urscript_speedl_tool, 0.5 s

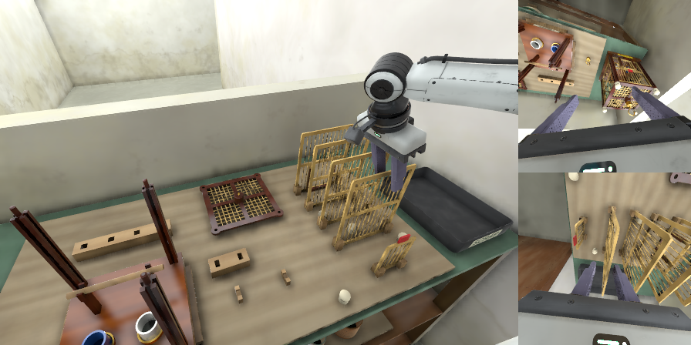R 304 355 446, 35 93 14, -35 0 94, 42. L -461 158 -2, -36 87 35, -70 0 -71, 128. Base. Head -25 37. Camera 588, 0 60 80, 100 0 0

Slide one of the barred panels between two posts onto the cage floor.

speedl(in_tool([0.005, 0.000, 0.011, 0.00, 0.00, 0.00]), a=5) # right
rq_move(252) # right
speedl(in_tool([0.000, 0.000, 0.000, 0.00, 0.00, 0.00]), a=5) # left
rq_move(0) # left
set_base([0.000, 0.000, 0.000])
set_head([0.00, 0.00])
